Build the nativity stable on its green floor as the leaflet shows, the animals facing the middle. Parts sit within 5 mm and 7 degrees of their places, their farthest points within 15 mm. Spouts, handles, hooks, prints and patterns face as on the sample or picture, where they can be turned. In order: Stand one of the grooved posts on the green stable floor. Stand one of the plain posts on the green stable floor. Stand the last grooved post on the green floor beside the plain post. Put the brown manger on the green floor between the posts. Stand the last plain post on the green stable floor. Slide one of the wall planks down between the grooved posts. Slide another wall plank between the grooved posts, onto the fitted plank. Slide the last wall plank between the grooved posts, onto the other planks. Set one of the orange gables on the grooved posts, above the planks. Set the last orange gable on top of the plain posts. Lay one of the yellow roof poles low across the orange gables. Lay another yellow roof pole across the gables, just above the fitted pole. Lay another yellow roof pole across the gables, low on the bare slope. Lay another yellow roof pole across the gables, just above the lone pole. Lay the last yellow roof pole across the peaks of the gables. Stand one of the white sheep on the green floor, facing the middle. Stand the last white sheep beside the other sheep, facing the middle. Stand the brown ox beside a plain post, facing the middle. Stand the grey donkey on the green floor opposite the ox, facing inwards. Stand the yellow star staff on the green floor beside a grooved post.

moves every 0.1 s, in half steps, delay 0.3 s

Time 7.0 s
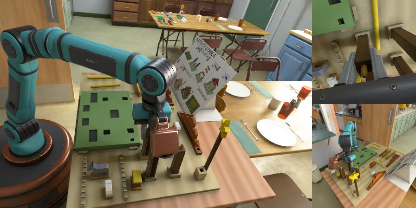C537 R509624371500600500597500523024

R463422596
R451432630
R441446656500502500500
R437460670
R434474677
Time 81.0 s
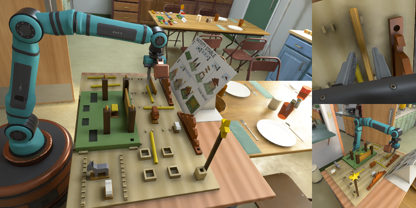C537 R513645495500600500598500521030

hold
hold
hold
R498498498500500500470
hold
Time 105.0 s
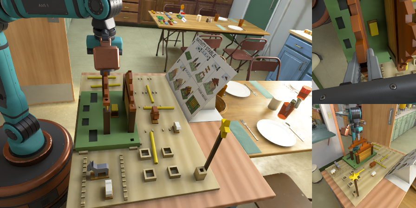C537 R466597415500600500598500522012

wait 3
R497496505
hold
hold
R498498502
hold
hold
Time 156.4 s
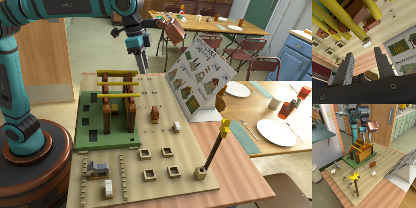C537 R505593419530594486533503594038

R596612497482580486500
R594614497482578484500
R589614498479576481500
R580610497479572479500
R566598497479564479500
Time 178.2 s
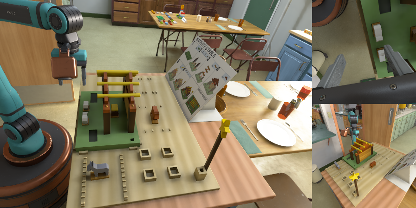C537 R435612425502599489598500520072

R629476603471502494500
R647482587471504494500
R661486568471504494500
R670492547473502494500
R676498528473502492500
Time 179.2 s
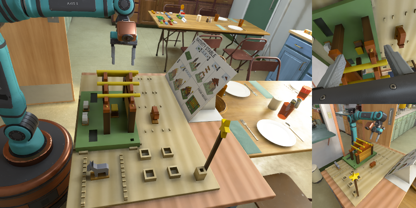C537 R484605454507588454599500516072

R602594421487500496500
R574600419
R548596425
R527578436498500498500
R514558454498500498500
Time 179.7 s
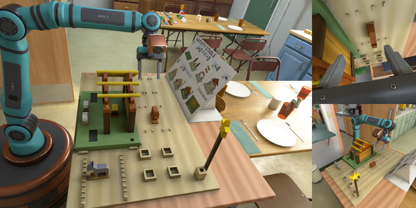C537 R511618444509582444599500516072

R506536471
R502520486
hold
hold
hold
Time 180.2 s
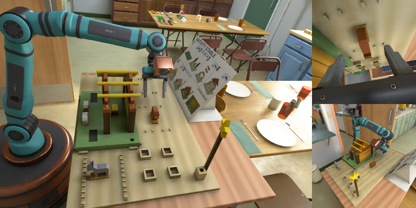C537 R516631434509581442599500515072

hold
R499504494500500500468
R500512488
R501528478500498500500
R504540467
R503548463
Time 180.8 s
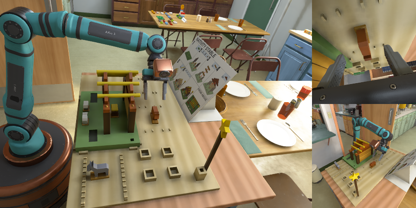C537 R516632433509581442599500515051

R503548463
R502540469
R501528478
R500516486
R499506494
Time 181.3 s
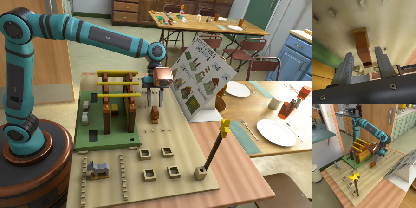C537 R517641427510581442599500516040

hold
hold
hold
R498498500500500500460
hold
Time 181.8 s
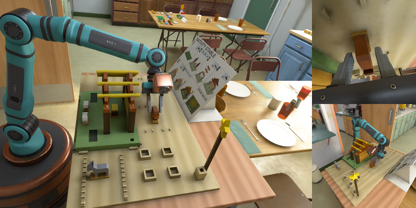C537 R517643425510581442599500516040

hold
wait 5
R498486500
R498470502
R495442511
R491418525
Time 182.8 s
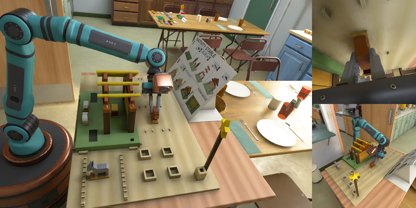C537 R517643425510581442599500516019

R482400557
R470392587
R453398616500498500500
R438408632
R418424637
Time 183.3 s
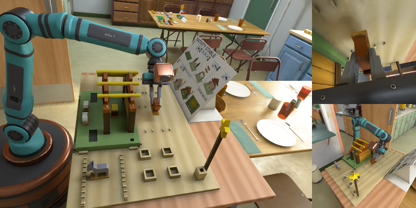C537 R516630431510581442599500516019

R402434635500498500500
R382446625
R366454613502498500500
R351462593502496500500
R338468571
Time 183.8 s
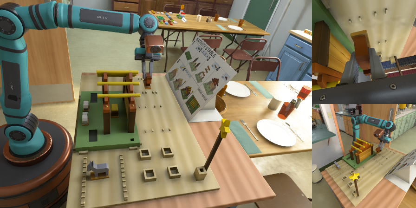C537 R501615456511581442598499518019

R328478542
R324488514502498502500
R332504483500498502500
R349518456
R374540433500498502500
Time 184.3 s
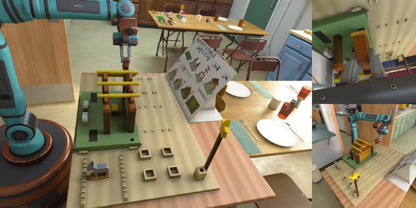C537 R469609470513581442598499520019

R399560415
R430582403
R456596399
R477598408500498500500
R492588424
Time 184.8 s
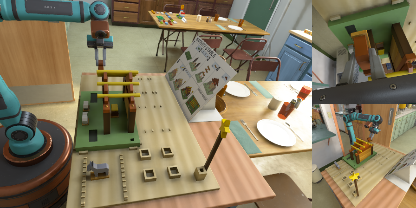C537 R448619457512581443598500521019

R500568445
R503546463
R503526479
hold
hold
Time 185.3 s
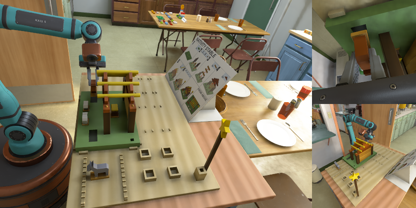C537 R447633445513581443598500522019

hold
hold
R496502499
R495506497
R495510497
R498514498
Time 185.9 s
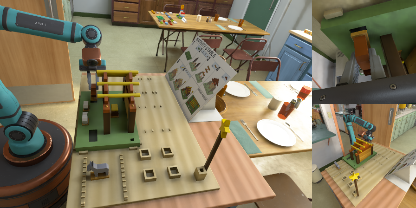C537 R447635443513581443598500522019

R498514500
R498512500
R498508500
hold
hold
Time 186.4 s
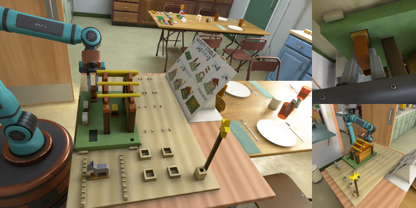C537 R447637443513581443598500522019

hold
R498500500500502500519
hold
hold
R498498500
hold
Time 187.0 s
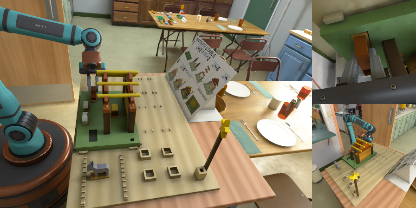C537 R447638443513581443598500521034

hold
R497488506
R494474515
R490452532
R486432544
R485422549500498500500
R481420539501496504500
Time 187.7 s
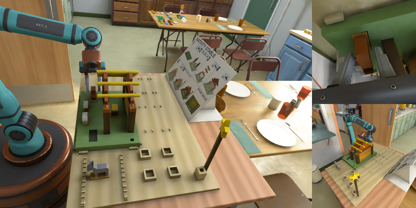C537 R446634446512581443598500521038

R477418511503492510500
R472414476504486518500
R473410433508476527500
R474410397509468537500
R480420372512460543500
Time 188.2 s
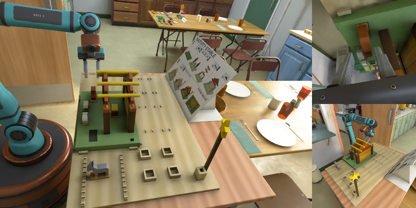C537 R443621450511582444597503524038

R490430358515456546500
R501444350517450548500
R513454345519448550500
R527466343521444550500
R538478341523444549500
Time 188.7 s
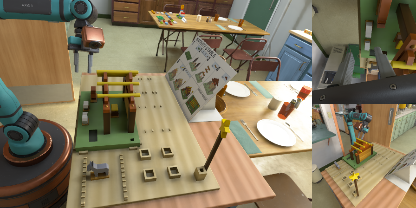C537 R441605425500589454581526552038

R551490345525442547500
R560500348527442547500
R568512353528442545500
R577522358530442542500
R584532363532442540500
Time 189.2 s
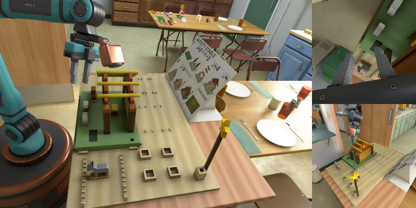C537 R448602399487593466550536579038

R589540369534444538500
R594550376535446535500
R596560380535448532500
R595570388532452528500
R588576395532456524500
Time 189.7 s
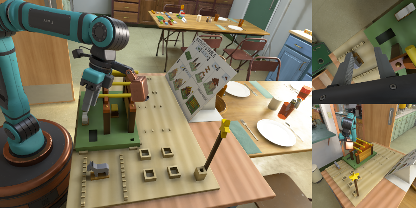C537 R465609371471594480505522597038

R575578413527464520500
R555574430522472515500
R532562453514482510500
R513546474
R500528488
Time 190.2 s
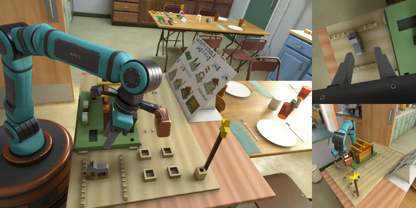C537 R480622354462592489479503598038

R497514496500498500500
hold
hold
hold
hold
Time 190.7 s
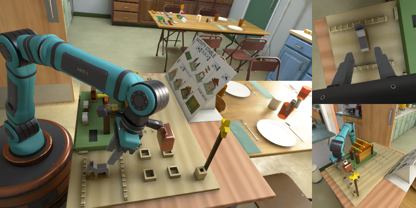C537 R481629350461591490475500597038

hold
hold
R498496502
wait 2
R494504503
R490514501
R482534499
R475550495
R471560494
R471560496500500500500
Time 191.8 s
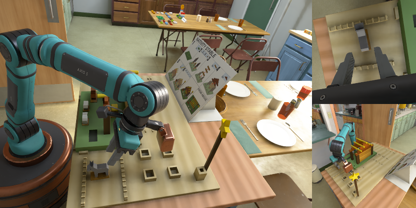C537 R480631350461591490475500597038

R475550497
R482536499
R488520500
hold
hold
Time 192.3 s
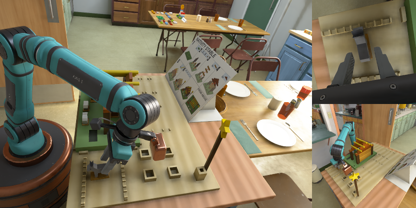C537 R476641349461591490475500597038

hold
hold
R498498502500500500462
hold
hold
hold
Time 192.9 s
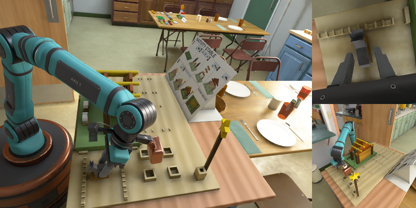C537 R475643349461591490475500597037

hold
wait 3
R498484502
R498470502500504500500
R495446509499518494500
R491430519499538490500
